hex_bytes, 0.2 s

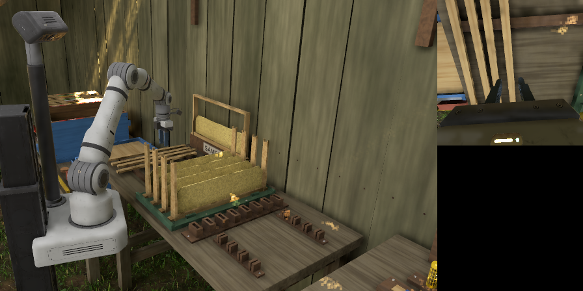R -252 630 1737, 0 100 0, 62 0 -79, 35. Base. Camera 748, 1 34 94, 100 -3 0

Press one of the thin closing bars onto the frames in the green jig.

72C8049E7800800800ADB800800800
